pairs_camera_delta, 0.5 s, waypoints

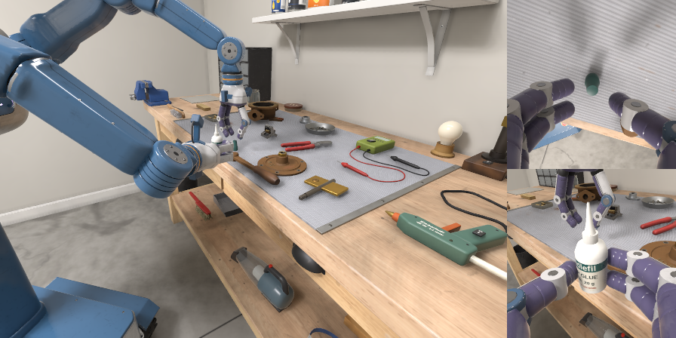R -91 -53 636, 22 -23 95, 97 10 -21, 21, tips 0 -19 145, 12 19 146, -12 20 146. L -60 -114 815, 0 90 43, 75 28 -59, 30, tips 0 24 145, 12 -23 147, -12 -23 147. Camera 305, 0 -90 -43

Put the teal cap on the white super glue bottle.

R: position x=+0 y=+0 z=+0 rotation rx=+0.0 ry=+0.0 rz=+0.0 grip=-15 thumb thumb_x=+0 thumb_y=+14 thumb_z=-6 index index_x=+0 index_y=-12 index_z=-4 middle middle_x=+0 middle_y=-11 middle_z=-3 | L: position x=+4 y=+37 z=+17 rotation rx=+0.0 ry=+0.0 rz=-0.1 grip=-1 thumb thumb_x=+0 thumb_y=+0 thumb_z=+1 index index_x=+0 index_y=+1 index_z=-1 middle middle_x=+0 middle_y=+0 middle_z=-1
